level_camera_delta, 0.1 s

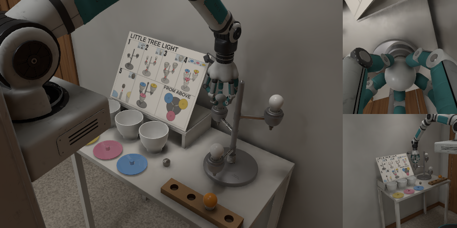R 177 610 1014, 0 100 0, 91 0 -41, 39, tips 0 -27 147, 26 -8 147, 16 22 146, -17 22 146, -25 -8 147. Base. Camera 845, 0 55 83, 100 0 0

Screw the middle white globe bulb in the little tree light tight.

R501499500500551500485t500510496i487504494m492490495r507491495l513504494 B500500500
